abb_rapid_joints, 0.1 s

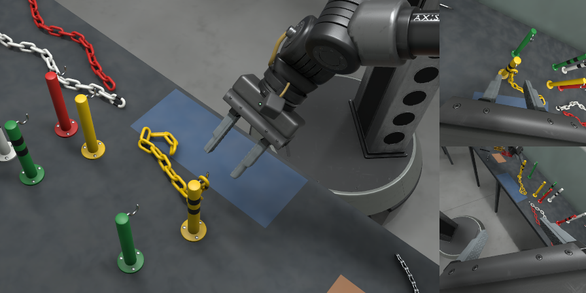R joints 77 43 -60 126 -65 7 -124, 450 -81 1127, 6 73 -68, 87 30 40, 110. L joints 88 84 -116 122 -38 -50 -24, 453 549 943, 58 32 -75, 66 -72 21, 46. Torso joints 798. Camera 532 1017 1641, -9 -57 -82, -100 8 4
T_ROB_R: MoveAbsJ [76.7,42.7,-60.4,125.7,-64.7,6.8,-124.1], vmax, fine, tool0;
T_ROB_R: g_MoveTo 110.0;
T_ROB_L: MoveAbsJ [87.8,84.0,-116.5,122.1,-37.9,-50.2,-24.0], vmax, fine, tool0;
T_ROB_L: g_MoveTo 46.0;
Set_torso [798.1];

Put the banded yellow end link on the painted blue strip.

T_ROB_R: MoveAbsJ [76.8,42.6,-60.5,125.7,-64.7,6.7,-123.9], vmax, fine, tool0;
T_ROB_L: MoveAbsJ [81.5,85.0,-119.5,119.3,-14.1,-50.1,-37.7], vmax, fine, tool0;
